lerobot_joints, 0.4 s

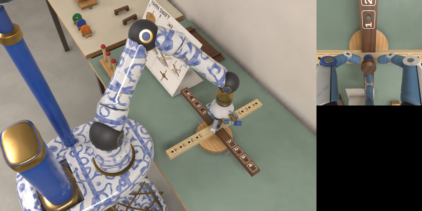R joints -34 43 -60 109 45 55 163, 487 -87 115, -1 -2 -100, -87 50 0, 43, tips 0 -30 132, 25 15 132, -26 15 132. Torso joints 585. Base. Camera -27 -501 1103, 29 51 -81, 85 -52 -2
{"j1.pos": -33.8, "j2.pos": 43.4, "j3.pos": -60.1, "j4.pos": 109.2, "j5.pos": 44.8, "j6.pos": 55.3, "j7.pos": 162.5, "grip.pos": 31, "thumb_x.pos": 0.0, "thumb_y.pos": -29.7, "thumb_z.pos": 132.4, "index_x.pos": 25.2, "index_y.pos": 15.1, "index_z.pos": 132.2, "middle_x.pos": -25.7, "middle_y.pos": 15.5, "middle_z.pos": 132.2, "t1.pos": 585.2, "forward.pos": 0.0, "left.pos": 0.0, "turn_left.pos": 0.0}

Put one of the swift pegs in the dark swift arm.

{"j1.pos": -34.9, "j2.pos": 41.5, "j3.pos": -61.9, "j4.pos": 108.0, "j5.pos": 42.4, "j6.pos": 57.6, "j7.pos": 163.1, "grip.pos": 27, "thumb_x.pos": 0.0, "thumb_y.pos": -26.7, "thumb_z.pos": 132.4, "index_x.pos": 23.2, "index_y.pos": 13.1, "index_z.pos": 132.2, "middle_x.pos": -23.6, "middle_y.pos": 13.3, "middle_z.pos": 131.8, "t1.pos": 585.2, "forward.pos": 0.0, "left.pos": 0.1, "turn_left.pos": 0.0}
